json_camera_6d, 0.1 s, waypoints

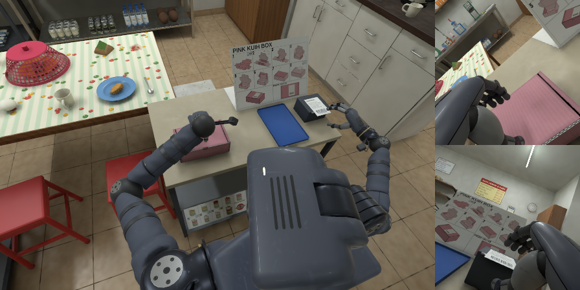R 511 -128 1018, -59 -18 79, -17 -93 -34, 57, tips 15 11 124, 21 83 126, 4 83 125, -12 84 122, -28 85 109. L -54 -57 906, -3 48 88, 19 86 -47, 64, tips 15 -7 124, 21 -86 125, 4 -87 125, -12 -87 122, -28 -90 109. Base. Camera 1596, 3 -60 -80
{"right": {"position": [0.511, -0.128, 1.018], "rotation": [-0.790, 0.331, -0.517, -0.167, -0.926, -0.338], "gripper": 0.057, "thumb": [0.015, 0.011, 0.124], "index": [0.021, 0.083, 0.126], "middle": [0.004, 0.083, 0.125], "ring": [-0.012, 0.084, 0.122], "little": [-0.028, 0.085, 0.109]}, "left": {"position": [-0.054, -0.057, 0.906], "rotation": [0.981, -0.154, 0.118, 0.192, 0.863, -0.467], "gripper": 0.064, "thumb": [0.015, -0.007, 0.124], "index": [0.021, -0.086, 0.125], "middle": [0.004, -0.087, 0.125], "ring": [-0.012, -0.087, 0.122], "little": [-0.028, -0.090, 0.109]}, "base": [0.000, 0.000, 0.000]}

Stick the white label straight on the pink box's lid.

{"right": {"position": [0.512, -0.129, 1.019], "rotation": [-0.790, 0.330, -0.517, -0.166, -0.927, -0.337], "gripper": 0.058, "thumb": [0.015, 0.010, 0.124], "index": [0.021, 0.083, 0.126], "middle": [0.004, 0.083, 0.126], "ring": [-0.012, 0.084, 0.122], "little": [-0.027, 0.085, 0.109]}, "left": {"position": [-0.053, -0.058, 0.906], "rotation": [0.981, -0.155, 0.116, 0.191, 0.862, -0.469], "gripper": 0.064, "thumb": [0.015, -0.007, 0.124], "index": [0.021, -0.087, 0.125], "middle": [0.004, -0.087, 0.125], "ring": [-0.012, -0.088, 0.122], "little": [-0.028, -0.090, 0.109]}, "base": [0.000, 0.000, 0.000]}
